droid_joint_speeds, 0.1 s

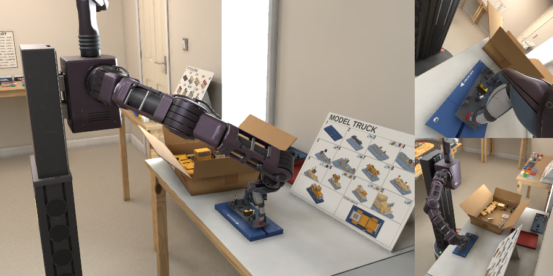R joints 72 71 -104 58 142 -76 -121, 390 -429 46, 1 5 -100, 1 100 5, 40, tips 12 2 104, 12 73 105, 5 37 62, -8 34 55, -18 33 50. Torso joints 679. Base. Camera -168 -1348 575, 40 88 -28, 91 -42 -1

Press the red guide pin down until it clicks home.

[0.00, 0.00, 0.00, 0.00, 0.00, 0.00, 0.00, 0.69, 0.010, 0.000, 0.001, 0.000, 0.000, 0.000, 0.000, 0.000, 0.000, 0.000, 0.000, 0.000, 0.000, 0.000, 0.000, 0.000, 0.000, 0.000, 0.00]
